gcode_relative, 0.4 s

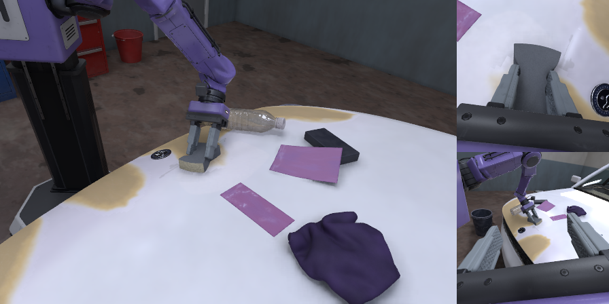R 452 -63 1145, -26 96 -7, 91 26 32, 94. L 348 534 833, 69 -18 -70, -44 -87 -22, 40. Camera 925 529 1304, -77 10 -63, 6 99 9

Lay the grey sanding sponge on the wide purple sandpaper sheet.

T1 G91 G1 X-0.1 Y1.0 Z0.0 A0.0 B0.0 C0.1 S94.0
T2 G91 G1 X-19.1 Y7.3 Z-1.9 A0.0 B0.0 C0.1 S37.8
